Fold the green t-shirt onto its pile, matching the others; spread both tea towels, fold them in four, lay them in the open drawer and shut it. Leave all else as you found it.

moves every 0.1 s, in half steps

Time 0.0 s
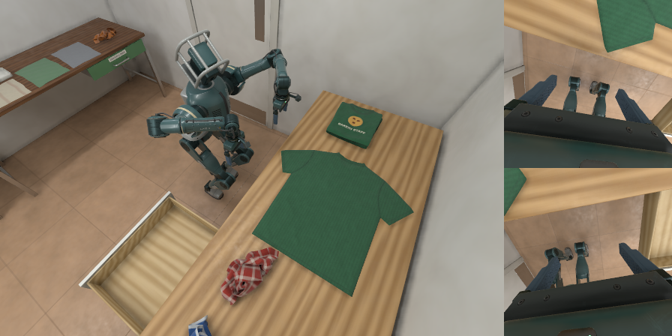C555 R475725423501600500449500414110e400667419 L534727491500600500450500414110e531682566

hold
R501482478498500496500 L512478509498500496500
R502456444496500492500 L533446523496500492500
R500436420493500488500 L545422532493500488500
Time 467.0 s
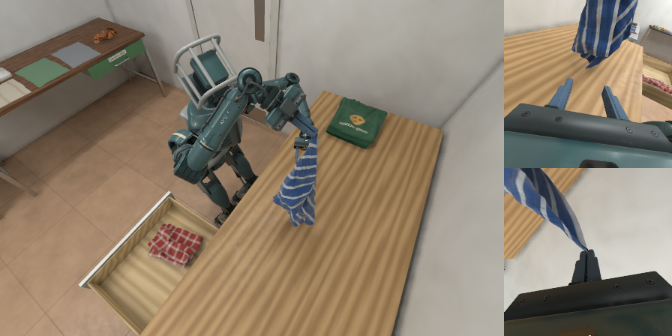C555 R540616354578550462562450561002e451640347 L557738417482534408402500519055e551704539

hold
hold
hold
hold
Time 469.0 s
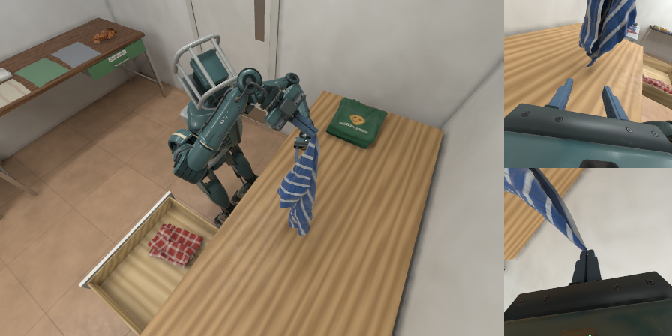C555 R540616354578550462562450561002e451640347 L557738417482534408402500519055e551704539

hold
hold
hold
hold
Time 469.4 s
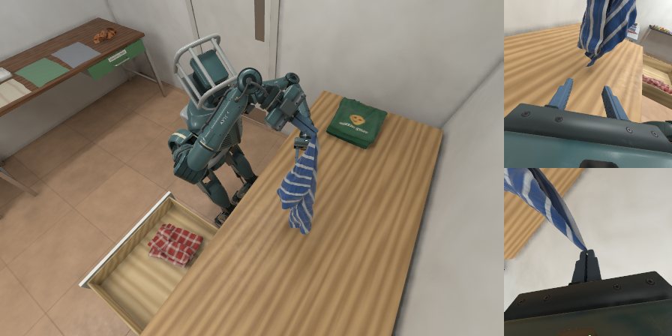C555 R540616354578550462562450561002e451640347 L557738417482534408402500519055e551704539

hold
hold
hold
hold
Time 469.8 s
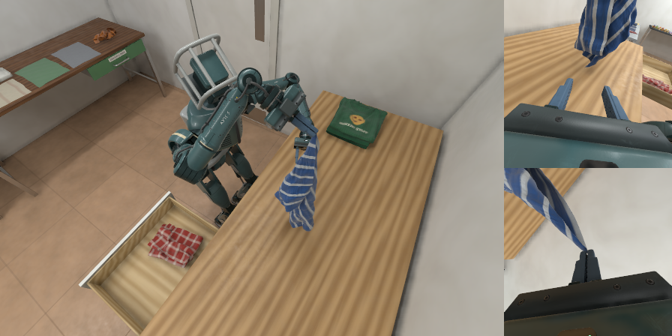C555 R540616354578550462562450561002e451640347 L557738417482534408402500519055e551704539

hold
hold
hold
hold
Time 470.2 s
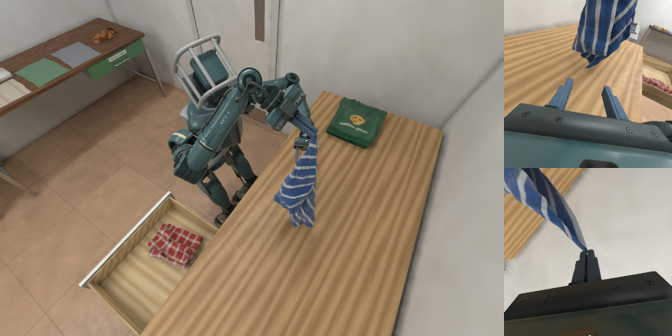C555 R540616354578550462562450561002e451640347 L557738417482534408402500519055e551704539

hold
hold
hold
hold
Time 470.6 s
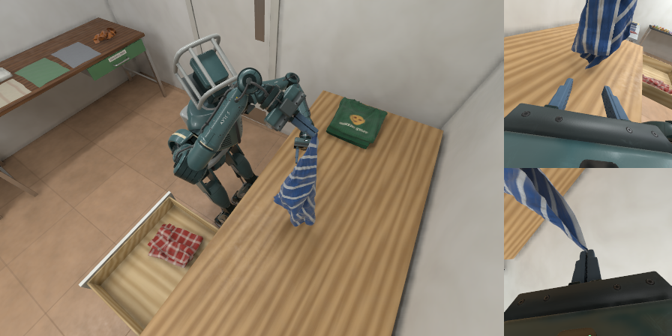C555 R540616354578550462562450561002e451640347 L557738417482534408402500519055e551704539

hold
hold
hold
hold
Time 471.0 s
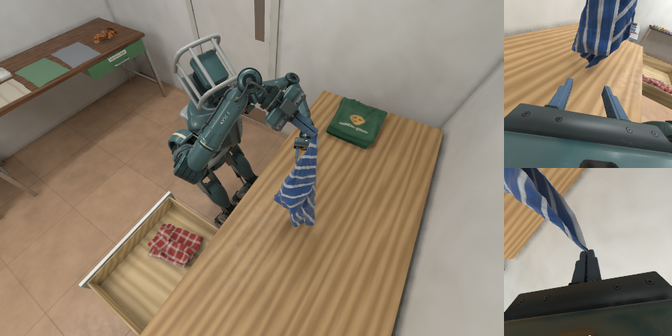C555 R540616354578550462562450561002e451640347 L557738417482534408402500519055e551704539

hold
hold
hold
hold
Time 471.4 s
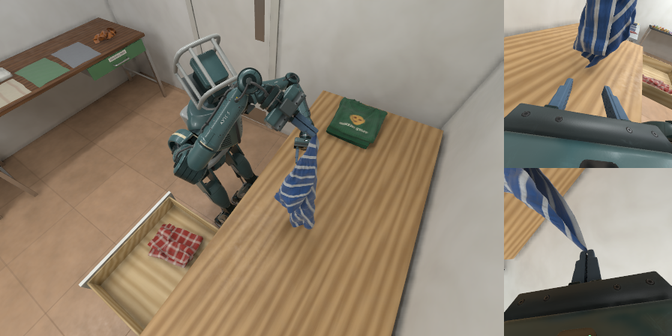C555 R540616354578550462562450561002e451640347 L557738417482534408402500519055e551704539

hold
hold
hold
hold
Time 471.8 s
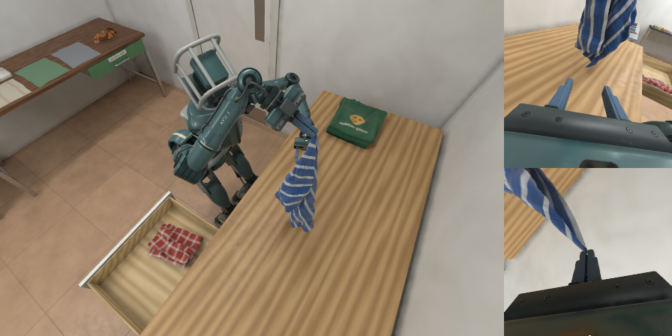C555 R540616354578550462562450561002e451640347 L557738417482534408402500519055e551704539

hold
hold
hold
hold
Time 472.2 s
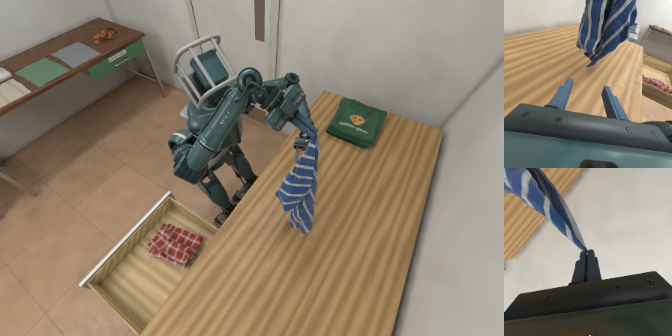C555 R540616354578550462562450561002e451640347 L557738417482534408402500519055e551704539

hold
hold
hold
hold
